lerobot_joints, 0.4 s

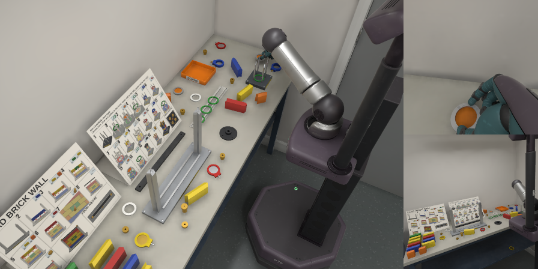R joints 23 68 -42 89 -34 -35 123, 524 -493 41, 71 2 -71, 3 -100 -1, 23, tips 16 21 124, 15 73 125, 6 44 68, -10 41 60, -22 40 55. Torso joints 689. Base. Camera 1 1083 1258, 32 -56 -76, -86 -50 0
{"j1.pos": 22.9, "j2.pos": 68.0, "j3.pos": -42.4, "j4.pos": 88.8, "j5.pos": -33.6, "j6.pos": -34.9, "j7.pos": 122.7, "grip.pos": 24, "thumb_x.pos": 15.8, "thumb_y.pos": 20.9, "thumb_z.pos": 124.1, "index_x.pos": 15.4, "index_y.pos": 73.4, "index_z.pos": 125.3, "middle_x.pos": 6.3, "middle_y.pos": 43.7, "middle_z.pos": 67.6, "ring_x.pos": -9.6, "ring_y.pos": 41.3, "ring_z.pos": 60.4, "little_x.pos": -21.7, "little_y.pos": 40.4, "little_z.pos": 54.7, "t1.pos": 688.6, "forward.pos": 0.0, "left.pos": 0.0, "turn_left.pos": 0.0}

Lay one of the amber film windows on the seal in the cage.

{"j1.pos": 18.3, "j2.pos": 47.5, "j3.pos": -42.1, "j4.pos": 101.8, "j5.pos": -49.9, "j6.pos": -27.4, "j7.pos": 131.7, "grip.pos": 8, "thumb_x.pos": 16.5, "thumb_y.pos": 33.7, "thumb_z.pos": 121.2, "index_x.pos": 17.2, "index_y.pos": 60.1, "index_z.pos": 122.5, "middle_x.pos": 6.3, "middle_y.pos": 45.3, "middle_z.pos": 62.9, "ring_x.pos": -10.6, "ring_y.pos": 42.8, "ring_z.pos": 56.7, "little_x.pos": -21.8, "little_y.pos": 41.7, "little_z.pos": 51.2, "t1.pos": 688.2, "forward.pos": -0.1, "left.pos": 0.1, "turn_left.pos": 0.0}
